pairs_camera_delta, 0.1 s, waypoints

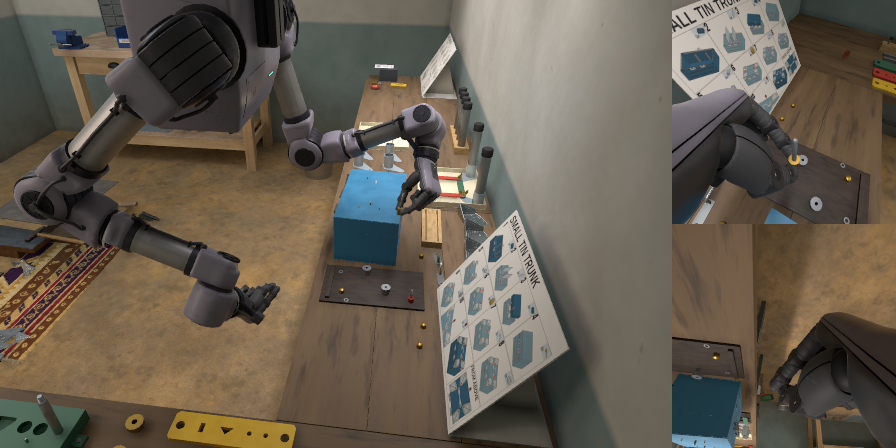R -140 148 1042, 54 -43 72, -25 74 63, 0, tips 9 45 121, 20 46 124, 5 44 68, -12 41 60, -27 38 55. L 169 -38 1167, -60 74 29, -52 -64 57, 0, tips 14 -36 124, 21 -56 125, 5 -45 63, -12 -43 57, -28 -40 51. Base. Camera 1623, 0 -84 -55

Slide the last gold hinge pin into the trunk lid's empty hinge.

R: position x=+1 y=+0 z=+0 rotation rx=+0.6 ry=+0.2 rz=-0.1 thumb thumb_x=+2 thumb_y=+1 thumb_z=+0 index index_x=+0 index_y=+2 index_z=+0 middle middle_x=+0 middle_y=+0 middle_z=+0 ring ring_x=+0 ring_y=+0 ring_z=+0 little little_x=+0 little_y=+0 little_z=+0 | L: position x=-37 y=-32 z=-7 rotation rx=-0.4 ry=-14.1 rz=+0.1 thumb thumb_x=+2 thumb_y=-9 thumb_z=-3 index index_x=-1 index_y=+9 index_z=-3 middle middle_x=+0 middle_y=+0 middle_z=+0 ring ring_x=+0 ring_y=+0 ring_z=+0 little little_x=+0 little_y=+0 little_z=-1
